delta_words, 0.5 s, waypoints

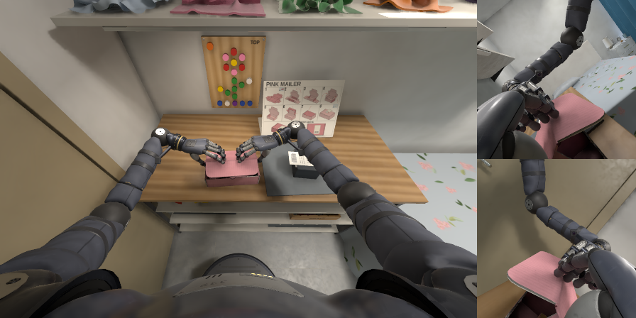R 43 528 392, -55 81 -19, -76 -59 -27, 83, tips 15 -2 125, 21 95 126, 4 97 125, -13 96 122, -28 97 106. L -102 529 382, 58 81 -12, -79 59 16, 81, tips 15 0 124, 21 -95 126, 4 -97 125, -13 -92 122, -28 -94 108. Base. Head 0 53. Camera 1449, 0 80 61, 100 0 0

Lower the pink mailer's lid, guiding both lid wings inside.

R right 0 close 18t500507501i500499500m500497500r500496500l500496502 L right 0 tipaway 0 close 17t500498500i500503500m500504500r500503500l500502501 B500500500
